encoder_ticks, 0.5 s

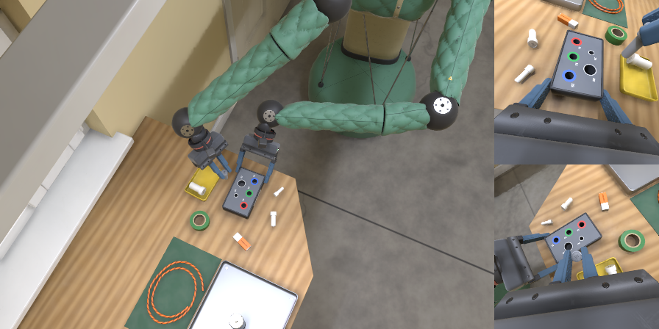R joints 117 -13 135 81 -93 -77 56, 948 -351 115, 25 52 -82, 90 -44 0, 19. L joints 78 2 -89 82 -152 76 80, 894 -281 22, 76 -9 -64, -11 -99 0, 90. Torso joints 530. Camera 1464 -39 1496, -37 -17 -91, -29 96 -6
3380,1903,3587,2967,984,1166,2687,19,2933,2070,1033,2975,320,2913,2961,90,530

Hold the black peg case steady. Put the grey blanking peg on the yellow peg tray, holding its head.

3358,1931,3569,3012,1059,1245,2733,0,2933,2070,1033,2975,320,2913,2961,76,530
